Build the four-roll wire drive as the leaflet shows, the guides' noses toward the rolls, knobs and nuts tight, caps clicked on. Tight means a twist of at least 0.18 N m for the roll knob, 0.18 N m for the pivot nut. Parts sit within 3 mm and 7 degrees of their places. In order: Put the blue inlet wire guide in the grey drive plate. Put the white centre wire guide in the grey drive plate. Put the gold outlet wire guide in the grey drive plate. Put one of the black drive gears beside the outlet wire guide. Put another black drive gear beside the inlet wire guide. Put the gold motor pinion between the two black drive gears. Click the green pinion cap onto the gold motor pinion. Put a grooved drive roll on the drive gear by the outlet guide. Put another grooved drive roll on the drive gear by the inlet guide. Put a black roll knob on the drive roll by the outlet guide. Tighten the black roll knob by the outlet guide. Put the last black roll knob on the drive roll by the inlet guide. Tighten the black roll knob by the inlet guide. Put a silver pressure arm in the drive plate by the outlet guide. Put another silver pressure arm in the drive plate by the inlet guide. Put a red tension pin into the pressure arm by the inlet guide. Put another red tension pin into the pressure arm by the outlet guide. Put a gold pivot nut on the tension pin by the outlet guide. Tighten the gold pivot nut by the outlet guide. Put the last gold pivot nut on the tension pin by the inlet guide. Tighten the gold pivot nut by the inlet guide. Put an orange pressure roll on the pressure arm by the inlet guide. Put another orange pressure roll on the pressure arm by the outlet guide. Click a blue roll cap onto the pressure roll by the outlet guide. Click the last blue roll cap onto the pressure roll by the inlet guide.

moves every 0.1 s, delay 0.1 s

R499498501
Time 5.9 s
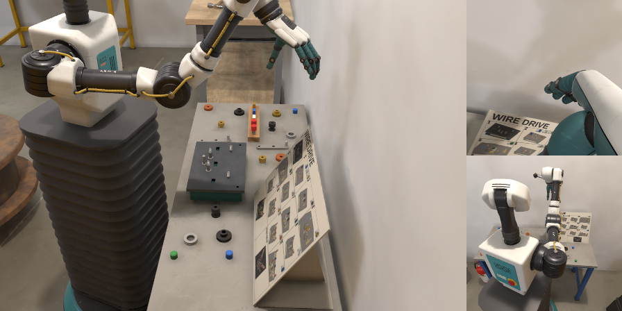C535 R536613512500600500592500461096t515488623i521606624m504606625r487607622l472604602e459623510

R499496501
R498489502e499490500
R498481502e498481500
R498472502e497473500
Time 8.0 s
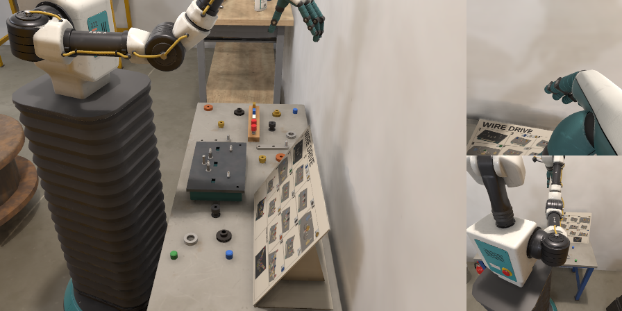C535 R536589512500600500592500461096t515488623i520606624m504602625r487605622l472604602e457597510

Rm502449460r502439461l507440489
Ri497500500m502471457r502459450l507445459
Rm501491473r501485463l502473455
Rm500499490r501498482l501496474
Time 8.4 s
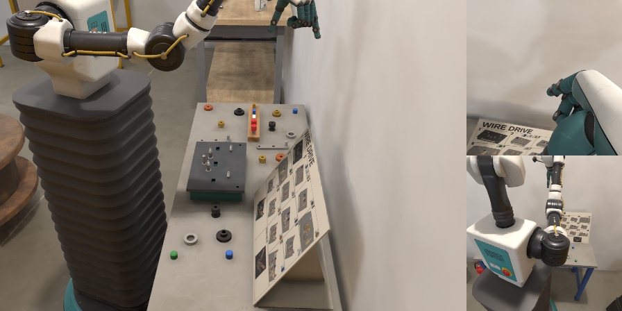C535 R536589512500600500592500461072t515488623i516605624m506544581r489541578l479538578e457597510

Rm500499497l500501491
Rr500500496l500500496
Rr500500498l500501497 B499502501
B497506504
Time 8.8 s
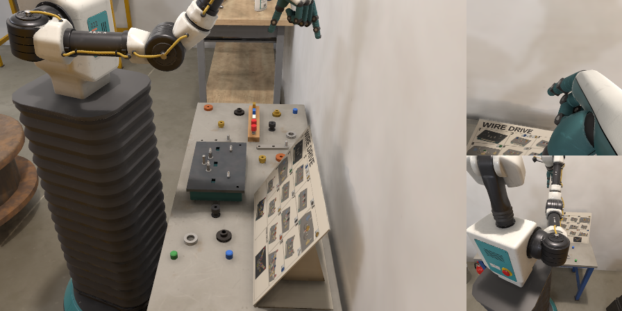C535 R536589512500600500592500461072t515488623i515605624m506543575r490540567l478539561e457597510

B495511507
Rl501500500 B493516509
B491521511
B489526514
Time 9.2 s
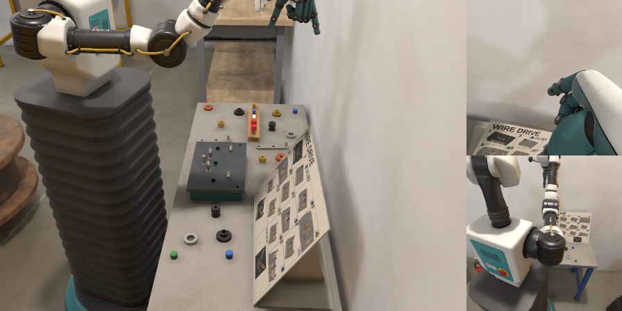C535 R536589519500600500593500463072t515488623i515605624m506543575r490540566l479539560e458597516

B487530517
B485533519
B483537521
B482540523
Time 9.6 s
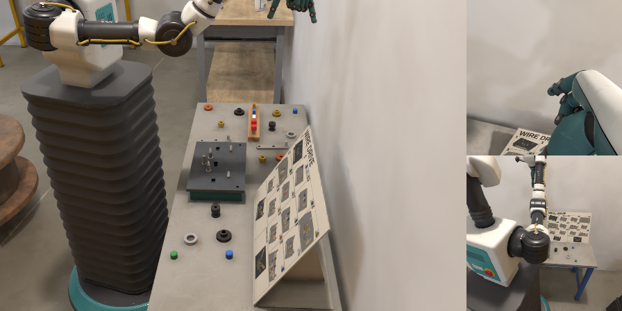C535 R538589540500600500595500468071t515488623i515605624m506543575r490540566l479539560e459597533

B480543525
B479545526
B478547528
B478549529
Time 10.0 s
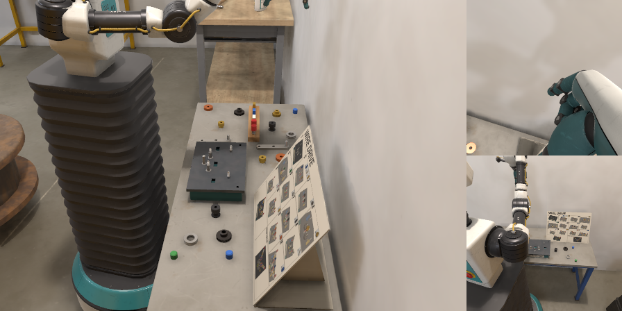C535 R537589571500600500597500475071t515488623i515605624m506543575r490540566l479539560e460597558

B477550529
B476552529
B476552529
B477551530
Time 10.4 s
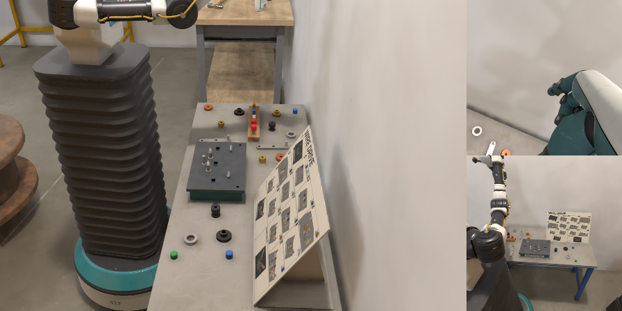C535 R533589613500600500599500484071t515488623i515605624m506543575r490540566l479539560e458597588

B477550529
B478549528
B478547527
B479545526
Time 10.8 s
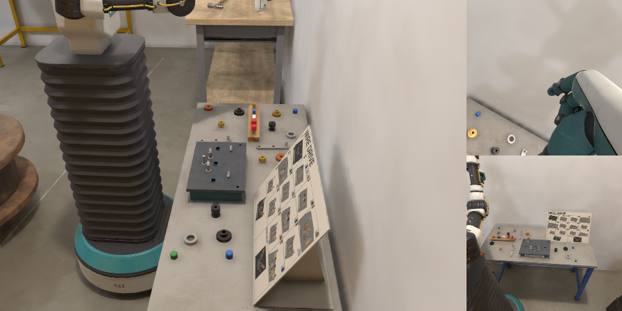C535 R527589650500600500600500493071t515488623i515605624m506543575r490540566l479539560e454597619

B481542524
B482540523
B483537522
B485533519
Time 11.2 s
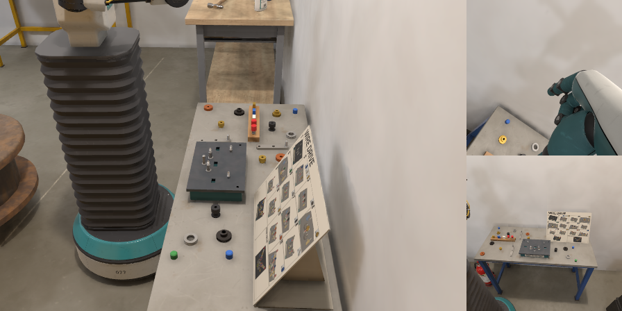C535 R518589680500600500600500501071t515488623i515605624m506543575r490540566l479539560e448597644

B487529516
B489525514
B491521512
B493516509
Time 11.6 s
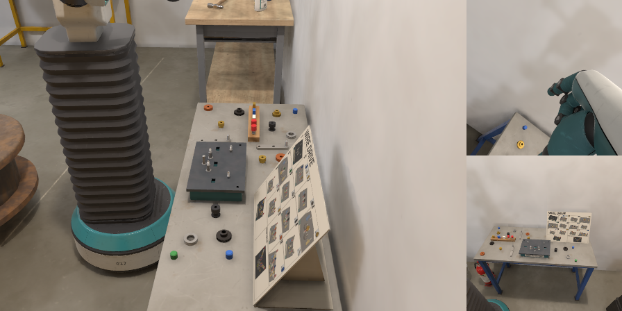C535 R511589700500600500600500505071t515488623i515605624m506543575r490540566l479539560e442597661

B495511507
B497506504
hold
hold
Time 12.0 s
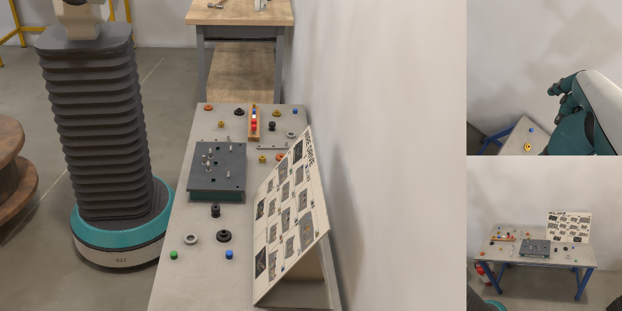C535 R509589707500600500600500507071t515488623i515605624m506543575r490540566l479539560e440597668

hold
hold
hold
hold
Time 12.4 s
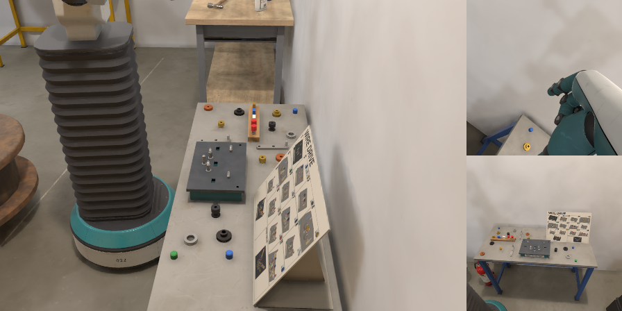C535 R509589705500600500600500507071t515488623i515605624m506543575r490540566l479539560e440597668

hold
R500499500500501499500
R503501497500502498500
R507503495501503497500
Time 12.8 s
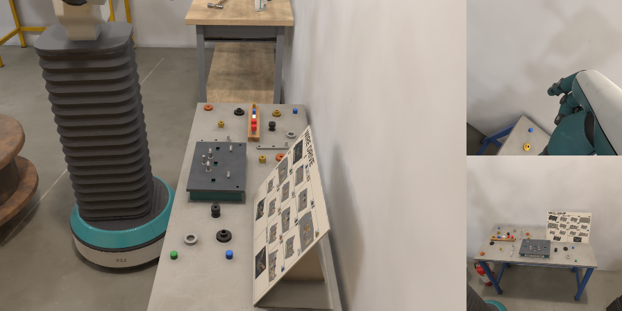C535 R509589706500600500600500507071t515488623i515605624m506543575r490540566l479539560e440597668

R511505492502504496500
R515507489502506494500
R517508486502508493500
R520510483502509491500
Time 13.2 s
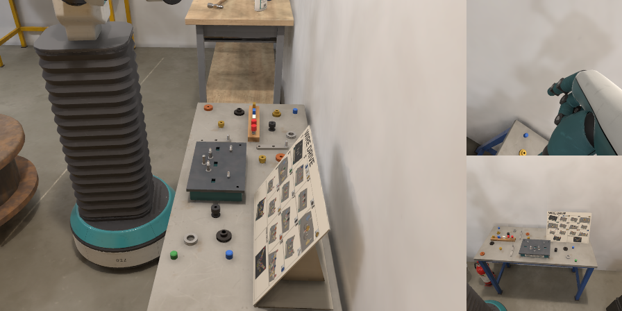C535 R515592702507600502600493499071t515488623i515605624m506543575r490540566l479539560e440601667

R522512480502510490500
R524513476501511488500
R524513471501512487500
R524514467501513485500
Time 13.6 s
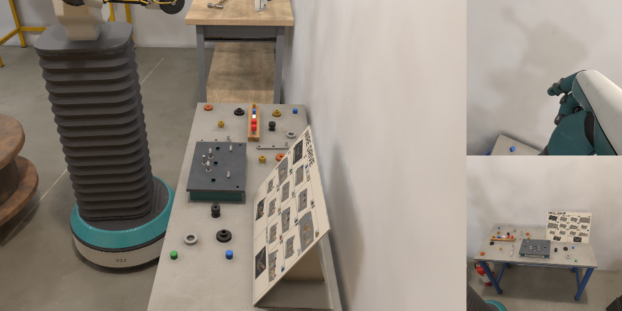C535 R525597693522598503597479485071t515488623i515605624m506543575r490540566l479539560e440608664

R523515462500514484500
R521515459499514482500
R518515456498514481500
R514514454497513480500
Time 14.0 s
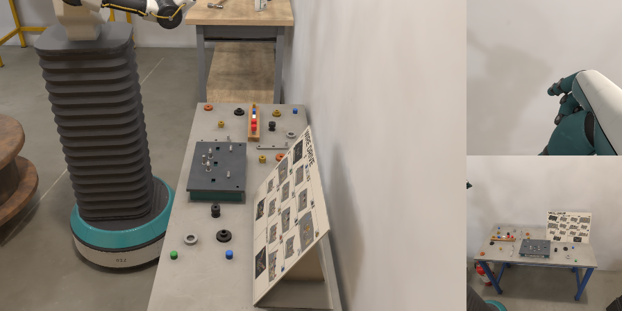C535 R536603676543590497585458468071t515488623i515605624m506543575r490540566l479539560e438621660

R509512452495513479500
R504510450493512478500
R497508451491511477500
R490505454489509476500
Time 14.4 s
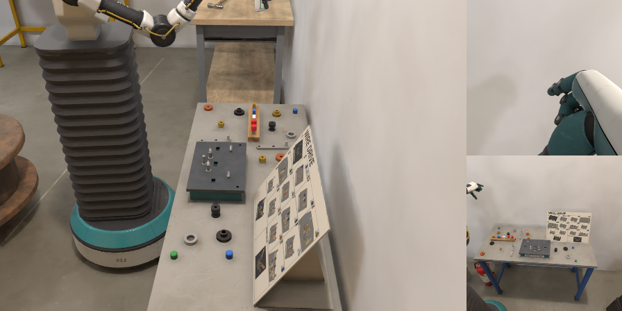C535 R540608656565574482563434459071t515488623i515605624m506543575r490540566l479539560e432636654

R484503458487507476500
R478501464485505477500
R472499470483502477500
R469496480482499477500
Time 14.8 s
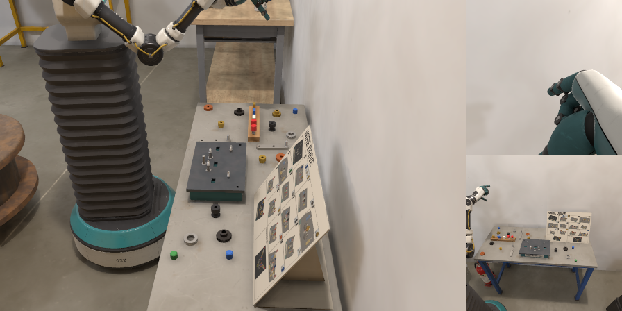C535 R534608638582544464534411469071t515488623i515605624m506543575r490540566l479539560e420652647

R472492490482496478500
R480489502482492479500
R492489513484488482500
R503493522486484487500
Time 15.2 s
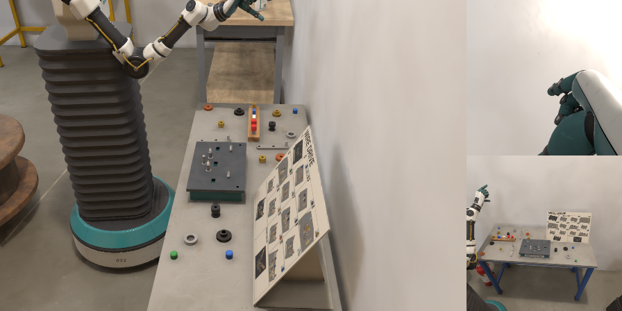C535 R525604635592513463510401491071t515488623i515605624m506543575r490540566l479539560e408662641

R510497528487482492500
R514504531488480496500e506495500
R515511532489479501500e508495502
R514518532489479506500
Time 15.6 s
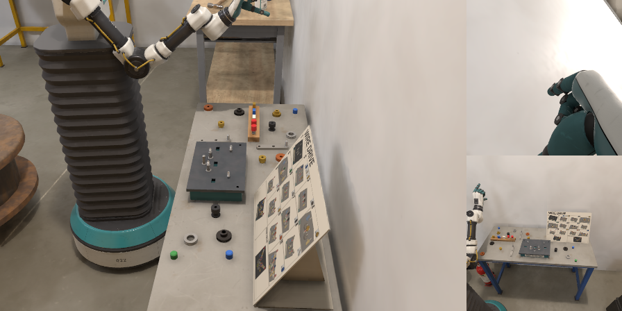C535 R530604647599495489497401512071t515488623i515605624m506543575r490540566l479539560e408662641

R514526530489479511500
R513533528490480516500
R512539523491483520500
R510543519492486524500
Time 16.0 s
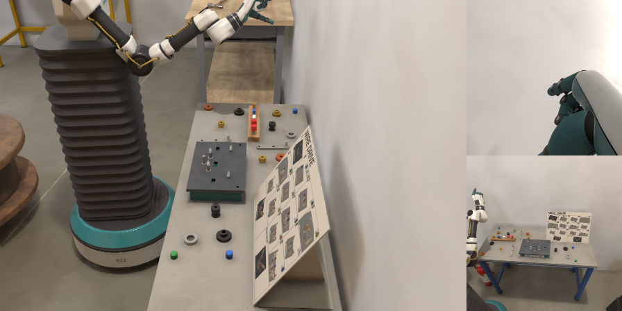C535 R536616660598513517508404527071t515488623i515605624m506543575r490540566l479539560e411660641

R508546513493488526500
R505547508495491528500
R502548501495495529500
R500546497496499530500
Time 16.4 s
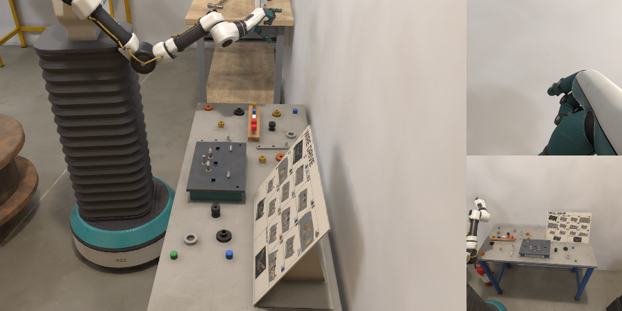C535 R539637664583548528536415538071t515488623i515605624m506543575r490540566l479539560e414658642

R497544492496503530500
R494540489496506529500
R492537486497508528500
R490534483497510527500
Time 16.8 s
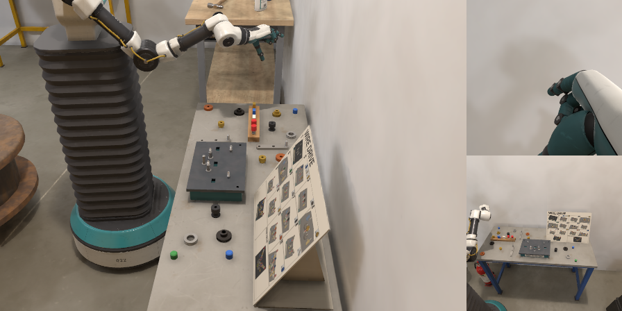C535 R537657660557579522569439539071t515488623i515605624m506543575r490540566l479539560e417656643

R489530481497512525500
R488525481497513522500
R488521481497514520500
R488517482496514518500
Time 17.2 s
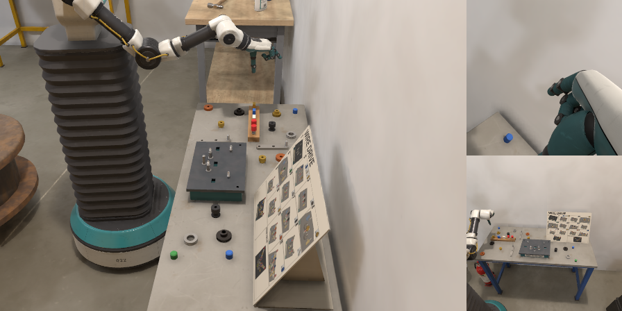C535 R531670652531594513590467527071t515488623i515605624m506543575r490540566l479539560e419654644

R488514483496514516500
R488511484497513513500
R489508485497512511500
R490506487497511510500
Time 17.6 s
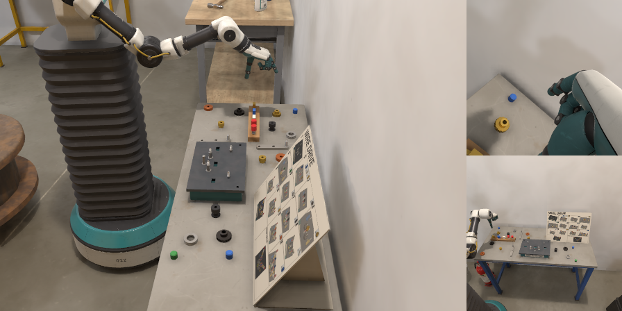C535 R526676644512599505599487510071t515488623i515605624m506543575r490540566l479539560e420652644

R491504490497510508500
R493503492498508506500
R494502494498506504500
R496500496498504503500
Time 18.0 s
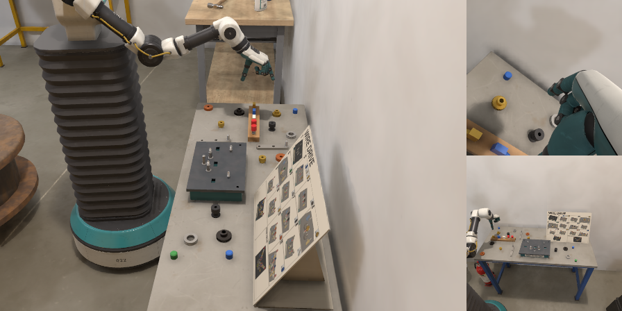C535 R523679640502600501600498498071t515488623i515605624m506543575r490540566l479539560e421651644

hold
R499498500
hold
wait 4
R498497502
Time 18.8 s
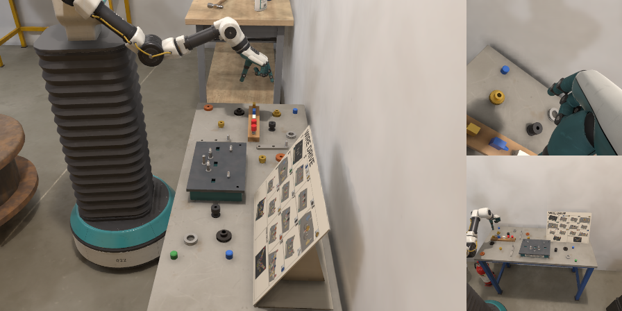C535 R522679639500600500600500495071t515488623i515605624m506543575r490540566l479539560e421651645

R497496502
hold
hold
hold
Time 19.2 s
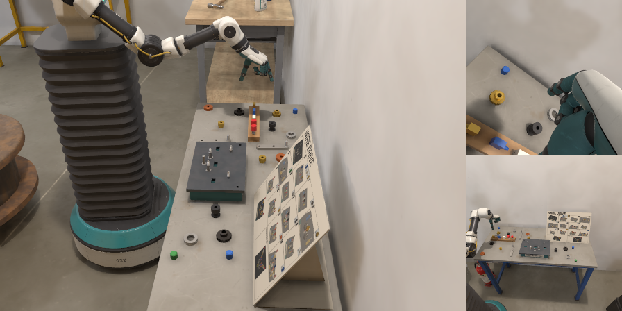C535 R522678639500600500600500495071t515488623i515605624m506543575r490540566l479539560e421651645

R499501501t500506501i500489501
R498504501t500512501i500484501
R497506501t500513501i500485501
R497505501t500513500i500487500
R498505501t500513500i500487500
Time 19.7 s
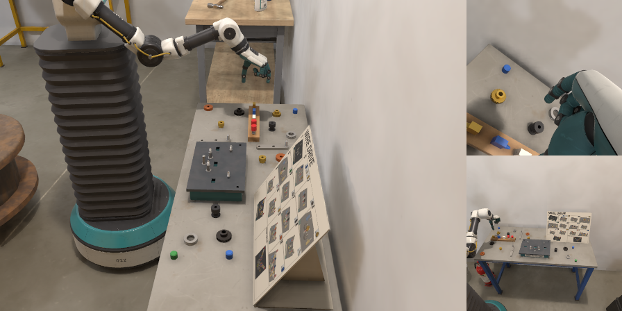C535 R522680639500600500600500495052t515499624i515590625m506543575r490540566l479539560e421652645

R498505501t500513500i500488500
R498505501t500512500i500488500
R497505501t500510500i500490500
R497506501t500509500i500495500
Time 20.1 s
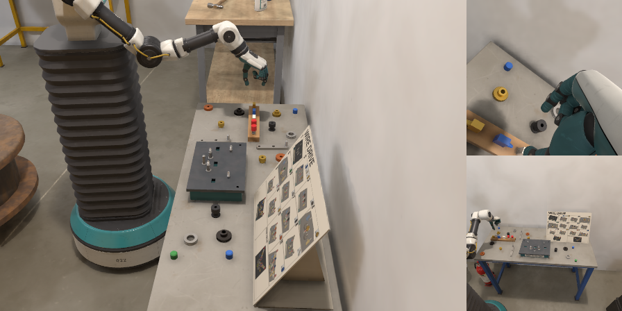C535 R521683639500600500600500495029t515515624i515574625m506543575r490540566l479539560e420653645

R498507501t500502500i500499500
R498508501t500507499i501489498m500500499r500500499l500500499
R498509501t500504500i500498500m500501500r500501500l500499500
R498509501t500502500
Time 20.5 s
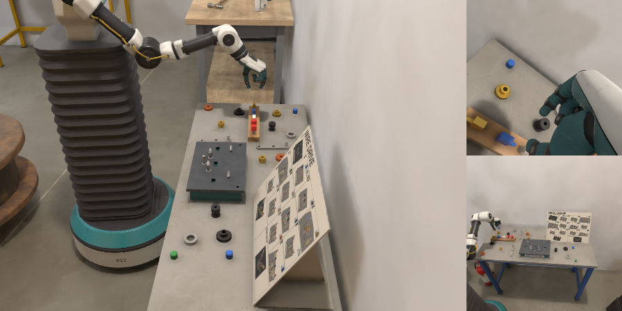C535 R521686639500600500600500495019t515522624i515569625m506543574r490540566l479539560e419654645

R499508501t501511498i501492498m500500499r500500499l500500499
R499508501t500501500i500501500m500499500r500499500l500501500
R498509501m500500501
R498509501m500500501r500500501l500500501
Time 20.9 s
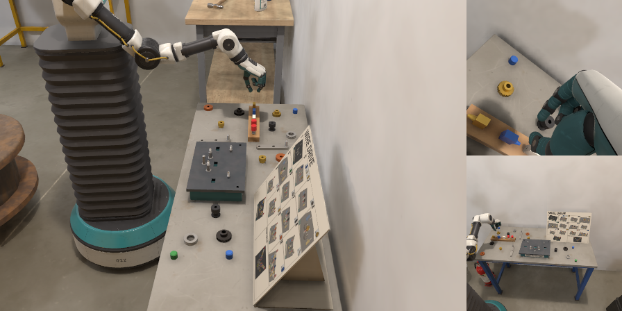C535 R521690639500600500600500495006t516531623i516561624m506543574r490540565l479539559e418654644

R498509500
R499508500i499501500
R498507501
R499505501
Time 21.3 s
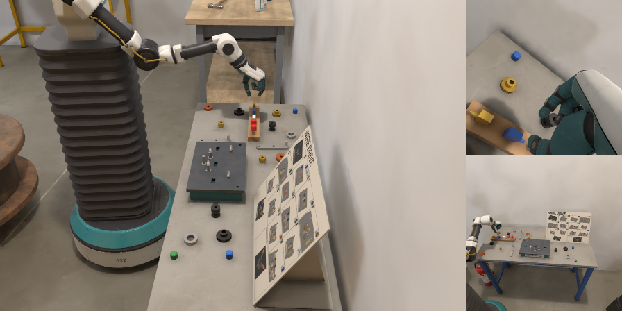C535 R520695639500600500600500495013t515526624i516566625m506543575r490540566l478539560e417655644

R499504501
R499504501
R499504501
R499504501
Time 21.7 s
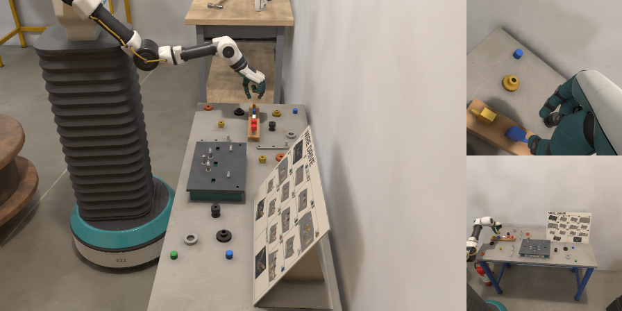C535 R520697639500600500600500495014t515526624i515567625m506543575r490540566l478539560e417655644

R499504501
R499504501
R499504501
hold
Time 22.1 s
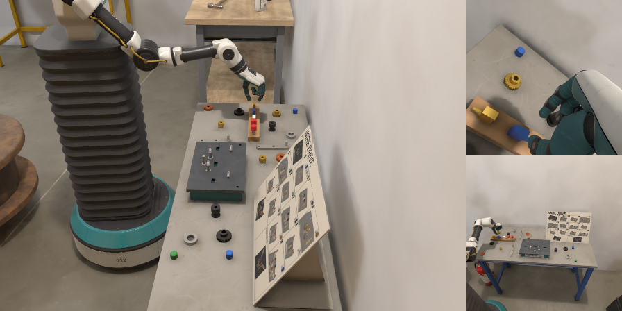C535 R520700639500600500600500495014t515526624i515567625m506543575r490540566l478539560e417656644

hold
hold
R498511501501501500500
R497524501
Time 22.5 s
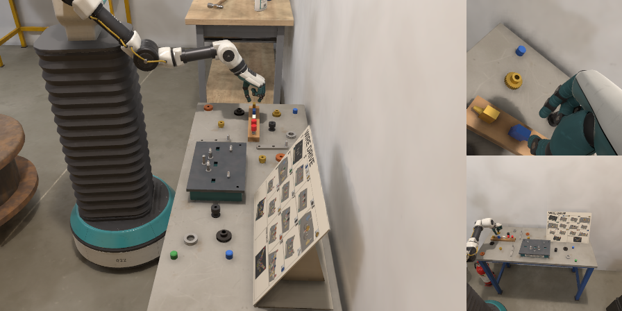C535 R520701639500600500600500495014t515526624i515567625m506543575r490540566l478539560e417656644

R497531501500502500500
R499526501
R499515502
hold
